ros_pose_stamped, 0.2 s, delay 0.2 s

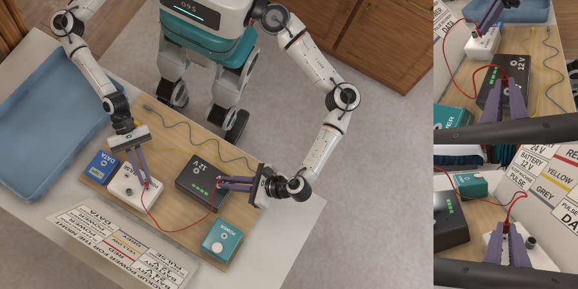R 607 97 937, 55 68 -48, 78 -62 0, 11. L 498 322 949, 16 -79 -60, -98 -19 -1, 11. Base. Camera 929 408 2467, -33 -10 -94, -46 89 6
right_pose: {position: {x: 0.6071, y: 0.0965, z: 0.9369}, orientation: {x: -0.776, y: -0.374, z: -0.459, w: 0.219}}
right_gripper: {position: 0.0113}
left_pose: {position: {x: 0.4979, y: 0.3218, z: 0.9488}, orientation: {x: 0.688, y: -0.569, z: 0.349, w: 0.284}}
left_gripper: {position: 0.0113}
base: {forward: 0.0000, left: 0.0000, turn_left: 0.000}

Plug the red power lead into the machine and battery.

right_pose: {position: {x: 0.6094, y: 0.0984, z: 0.9285}, orientation: {x: -0.775, y: -0.371, z: -0.462, w: 0.220}}
right_gripper: {position: 0.0001}
left_pose: {position: {x: 0.4973, y: 0.3195, z: 0.9418}, orientation: {x: 0.687, y: -0.567, z: 0.352, w: 0.287}}
left_gripper: {position: 0.0001}
